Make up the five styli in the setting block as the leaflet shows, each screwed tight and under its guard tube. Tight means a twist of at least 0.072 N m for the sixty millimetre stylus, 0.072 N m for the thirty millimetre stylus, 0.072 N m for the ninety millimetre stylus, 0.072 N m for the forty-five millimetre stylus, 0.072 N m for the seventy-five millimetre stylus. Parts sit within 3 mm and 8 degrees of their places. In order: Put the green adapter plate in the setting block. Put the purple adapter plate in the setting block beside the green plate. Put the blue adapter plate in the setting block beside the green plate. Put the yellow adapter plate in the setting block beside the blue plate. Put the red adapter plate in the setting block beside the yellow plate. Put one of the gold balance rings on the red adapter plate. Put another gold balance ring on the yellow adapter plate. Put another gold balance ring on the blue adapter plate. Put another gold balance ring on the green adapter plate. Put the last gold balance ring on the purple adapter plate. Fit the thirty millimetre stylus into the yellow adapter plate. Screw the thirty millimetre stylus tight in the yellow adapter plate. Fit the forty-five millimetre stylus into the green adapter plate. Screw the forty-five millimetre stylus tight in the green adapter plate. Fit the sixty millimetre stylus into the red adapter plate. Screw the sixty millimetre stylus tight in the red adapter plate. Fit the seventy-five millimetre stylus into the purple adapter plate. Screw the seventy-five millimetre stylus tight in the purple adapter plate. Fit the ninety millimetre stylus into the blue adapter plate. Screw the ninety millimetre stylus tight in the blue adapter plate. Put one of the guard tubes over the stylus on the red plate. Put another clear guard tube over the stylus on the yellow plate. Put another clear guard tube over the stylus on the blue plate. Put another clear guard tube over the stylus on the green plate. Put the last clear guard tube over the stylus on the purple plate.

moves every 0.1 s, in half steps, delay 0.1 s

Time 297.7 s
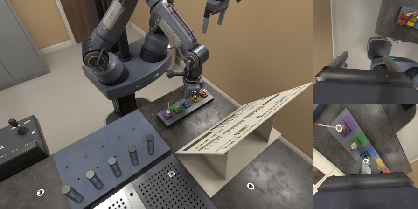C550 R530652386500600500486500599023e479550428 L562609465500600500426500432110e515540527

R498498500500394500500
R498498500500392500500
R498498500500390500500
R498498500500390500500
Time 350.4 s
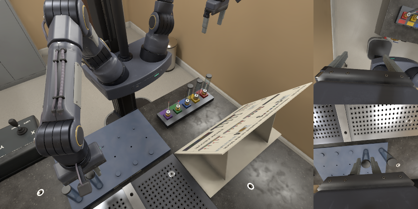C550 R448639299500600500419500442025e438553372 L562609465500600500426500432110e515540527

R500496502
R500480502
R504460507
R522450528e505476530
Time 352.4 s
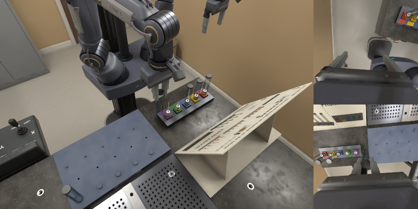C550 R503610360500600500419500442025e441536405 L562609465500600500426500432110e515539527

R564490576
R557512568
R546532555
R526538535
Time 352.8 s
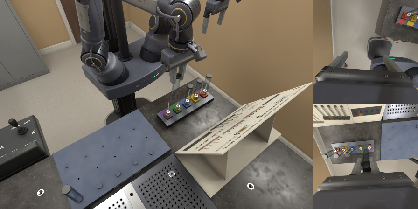C550 R516611375500600500419499442025e448537409 L562609465500600500426500432110e515539527

R511534515
R499522504
R496510499
hold
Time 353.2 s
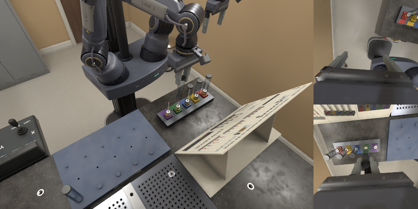C550 R519617379500600500419500442025e450537409 L562609465500600500426500432110e515539527

hold
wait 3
R496500499
hold
hold
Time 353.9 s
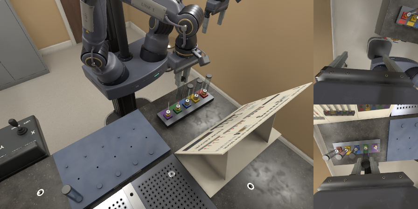C550 R519618378500600500419500442025e450537409 L562609465500600500426500432110e515539527

hold
R498514501
R500534502
R500550502
R498554501
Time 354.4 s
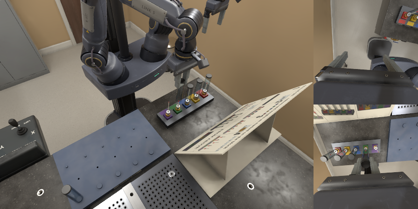C550 R519623378500600500419500442025e452538409 L562609465500600500426500432110e515539527

R496542501
R498530501
R498520501
R498516501
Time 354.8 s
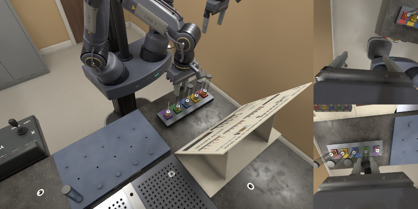C550 R519632378500600500419500442025e455539408 L562609465500600500426500432110e515539527

R498514501
R498512500
R498506500
hold
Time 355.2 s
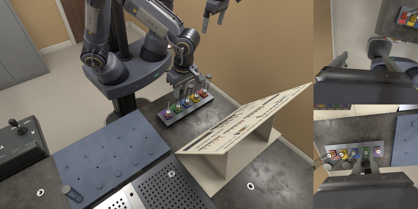C550 R519635378500600500419500442025e456539408 L562609465500600500426500432110e515539527

R498500501
hold
R498500501500500500510
hold
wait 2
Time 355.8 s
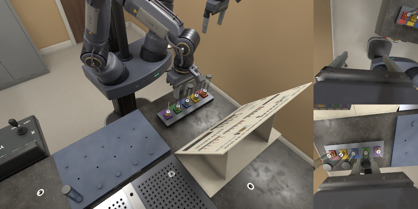C550 R519635378500600500419500442035e456539408 L562609465500600500426500432110e515539527

R498496500
R498476500
R496452499500500500504
R491426494e471488509
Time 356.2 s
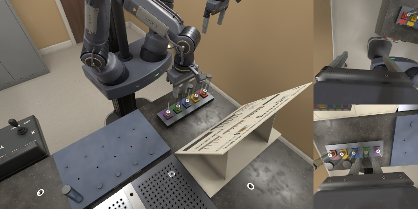C550 R519630378500600500419500442039e454539408 L562609465500600500426500432110e515539527

R482410483e463488507
R460418461e456488495
R441442440500500500500
R428470424
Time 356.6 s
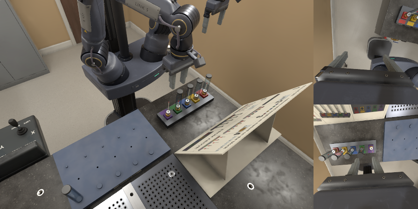C550 R511613370500600500419500442039e445536407 L562609465500600500426500432110e515539527

R423492421
R419504418
R421508421
R423508419
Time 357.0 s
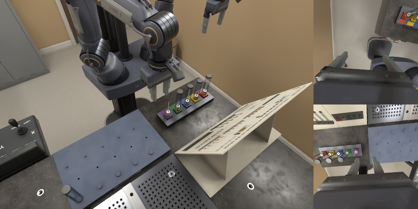C550 R494613353500600500419500442039e437536402 L562609465500600500426500432110e515539527

R421508419
R423510421
R421510421
R423508419
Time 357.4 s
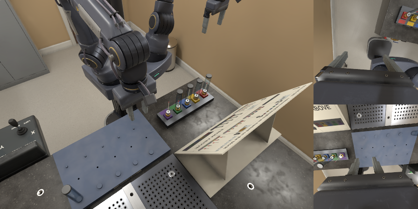C550 R477616334500600500419500442039e434538397 L562609465500600500426500432110e515539527

R423508421
R423510421
R423510421e512520460
R423508421e513526454
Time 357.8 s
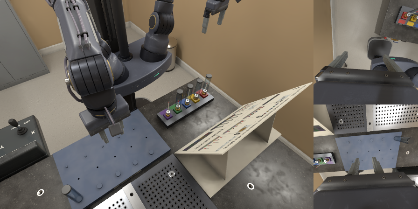C550 R460618317500600500419500442039e435541388 L562609465500600500426500432110e515539527

R423508419e509532449
R425510420
R423514421
R426524424
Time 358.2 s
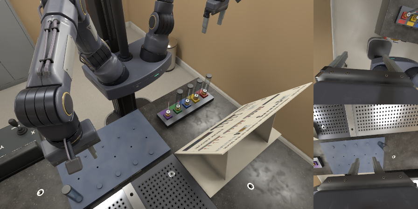C550 R444620299500600500419500442039e436550376 L562609465500600500426500432110e515540527

R434532432
R455536456
R478534480
R493520494
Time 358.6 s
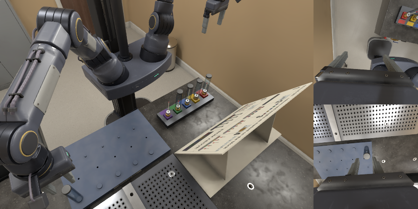C550 R434628288500600500419500442039e434558366 L562609465500600500426500432110e515540527

R500508502
hold
R500498502
hold
hold
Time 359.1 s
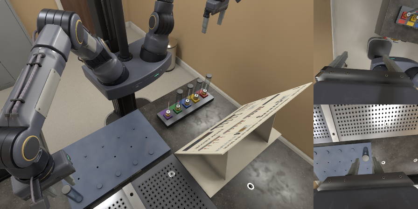C550 R434629288500600500419500442039e434558366 L562609465500600500426500432110e515540527

hold
hold
hold
R501498504
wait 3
R500518502
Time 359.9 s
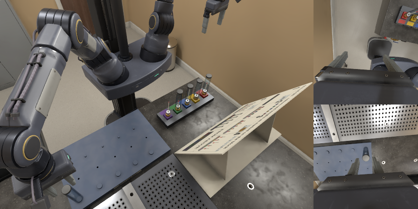C550 R434629289500600500419500442039e434558366 L562609465500600500426500432110e515540527

R500538502
R500544502
R500538502
R500522502
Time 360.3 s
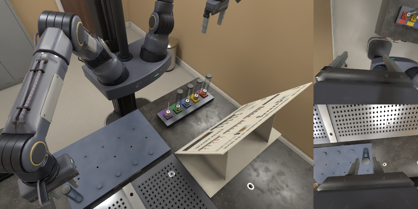C550 R434637288500600500419500442039e435560365 L562609465500600500426500432110e515540527

R500506502
hold
R500496502500500500461
hold
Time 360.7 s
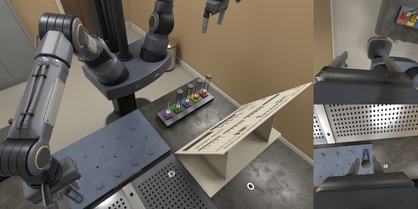C550 R434639289500600500419500442039e435560364 L562609465500600500426500432110e515540527

hold
hold
hold
hold
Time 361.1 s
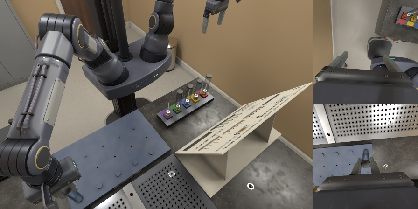C550 R434639288500600500419500442025e435560364 L562609465500600500426500432110e515540527

R499494504
R501476504
R506458510
R529448534
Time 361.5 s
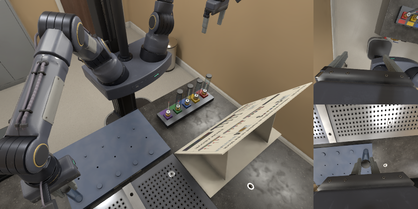C550 R434634289500600500419500442025e435558366 L562609465500600500426500432110e515540527

R551448560
R566456576
R570466583e508452566
R572472584e505458563
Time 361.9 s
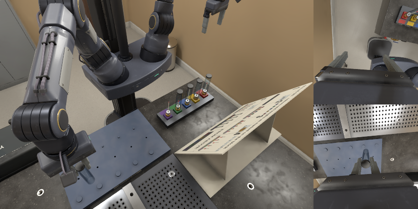C550 R448625304500600499419500442025e436547380 L562609465500600500426500432110e515540527

R570474583e498464557
R574474584
R574472584
R573472586
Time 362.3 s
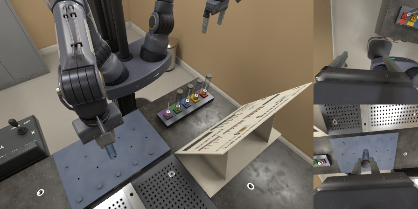C550 R464620322500600500419500442025e435540392 L562609465500600500426500432110e515539527

R573474586
R570474581
R572474584
R573474586
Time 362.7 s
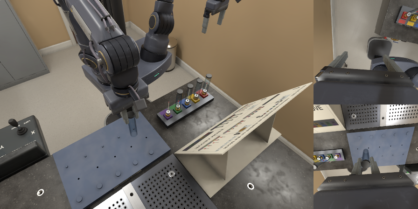C550 R481614340500600500419500442025e433537399 L562609465500600500426500432110e515539527

R570474583
R572474584
R572476584
R572480582
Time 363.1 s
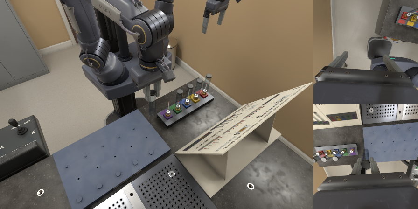C550 R497609358500600500419499442025e435535404 L562609465500600500426500432110e515539527

R564488576e531498524
R548502557
R525514531
R509514515
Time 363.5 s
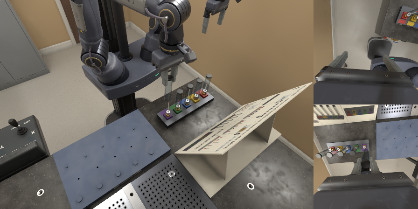C550 R508609370500600500419500442025e441535408 L562609465500600500426500432110e515540527

R501508504
hold
hold
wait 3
R494500499
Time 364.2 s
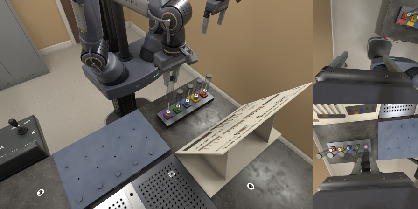C550 R508610371500600500419500442025e441535408 L562609465500600500426500432110e515540527

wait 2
R498498501
hold
R498502501
R500520502
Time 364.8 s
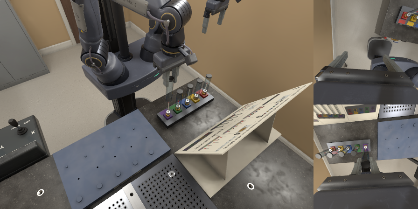C550 R508610370500600500419500442025e441535408 L562609465500600500426500432110e515540527

R500544502
R500566502
R498578501
R498568501
